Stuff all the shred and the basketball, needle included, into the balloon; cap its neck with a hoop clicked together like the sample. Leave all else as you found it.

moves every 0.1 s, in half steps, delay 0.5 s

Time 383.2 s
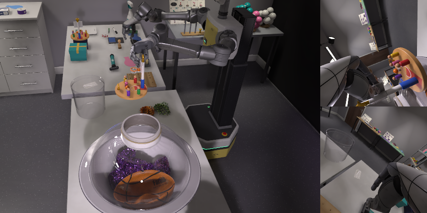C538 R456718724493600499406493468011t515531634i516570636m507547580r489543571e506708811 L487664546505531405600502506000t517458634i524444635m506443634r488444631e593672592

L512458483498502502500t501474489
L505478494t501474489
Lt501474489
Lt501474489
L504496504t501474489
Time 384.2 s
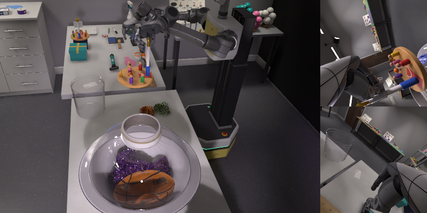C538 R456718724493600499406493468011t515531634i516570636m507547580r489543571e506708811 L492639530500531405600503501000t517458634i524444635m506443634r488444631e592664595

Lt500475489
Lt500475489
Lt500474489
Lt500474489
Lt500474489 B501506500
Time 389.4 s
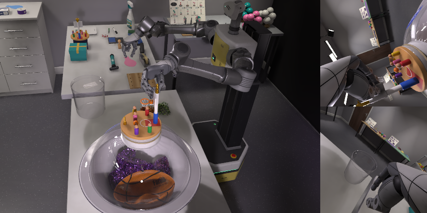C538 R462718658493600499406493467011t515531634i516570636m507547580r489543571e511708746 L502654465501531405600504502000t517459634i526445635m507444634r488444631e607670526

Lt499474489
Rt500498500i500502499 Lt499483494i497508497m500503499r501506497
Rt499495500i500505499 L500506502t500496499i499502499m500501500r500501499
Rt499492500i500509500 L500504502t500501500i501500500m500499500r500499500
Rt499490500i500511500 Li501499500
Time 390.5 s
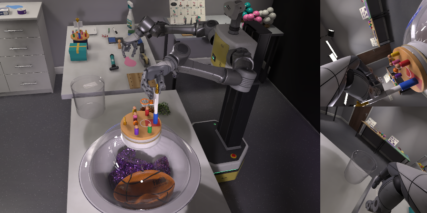C538 R462718658493600499406493467025t514522634i517580635m507547580r489543571e511708745 L502654465501531405600504502002t517461634i526443636m507442634r488442631e607670526

Lt499505501
Lt500502500r501496500
hold
L501494510
L501488532
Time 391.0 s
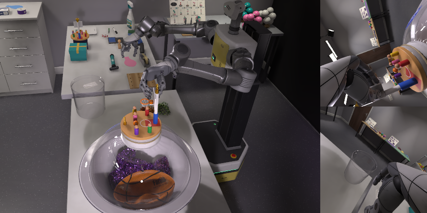C538 R462718658493600499406493467038t512513634i516588635m507547580r489543571e511708746 L502654465501531405600504502021t515469634i526431635m507433635r488432631e607670526

L501480554
L502476564
L502470570e485482509
L501462578
L501456582
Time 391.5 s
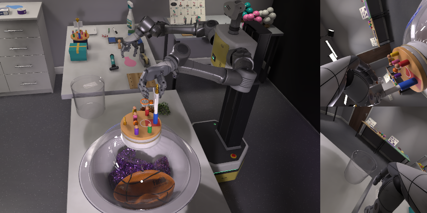C538 R462718658493600499406493467038t512513634i516589635m507547580r489543571e511708746 L502654466501531405600504502030t515472634i525426635m507427635r489426631e607670526

L499456578
L500462566
L502474544
L502484526
L501492514
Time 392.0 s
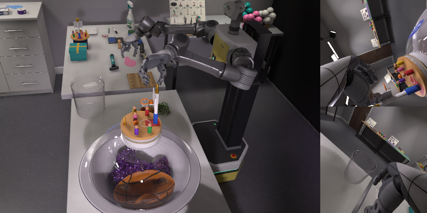C538 R462718658493600499406493467038t512513634i516589635m507547580r489543571e511708745 L502647484501530405600504502030t515472634i525426635m507426635r489426631e606666528

hold
hold
hold
hold
hold
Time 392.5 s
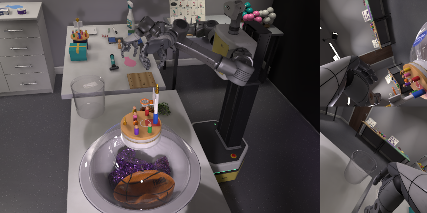C538 R462718658493600499406493467038t512513634i516589635m507547580r489543571e511708745 L502640496501531405600504502030t515472634i525426635m507426635r489426631e603663530

hold
hold
hold
hold
hold
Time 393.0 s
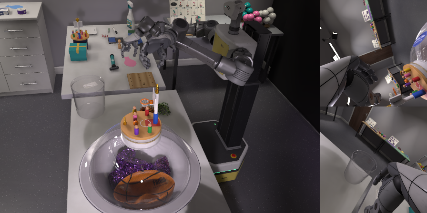C538 R462718658493600499406493467038t512513634i516589635m507547580r489543571e511708745 L502640496501531405600504502030t515472634i525426635m507426635r489426631e602663530

hold
hold
hold
hold
hold
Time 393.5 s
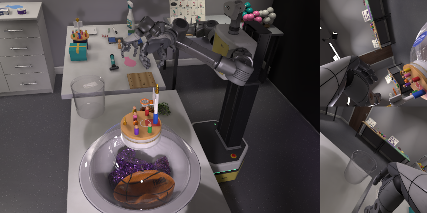C538 R462718658493600499406493467038t512513634i516589635m507547580r489543571e511708745 L502640496501531405600504502030t515472634i525426635m507426635r489426631e602663530

done
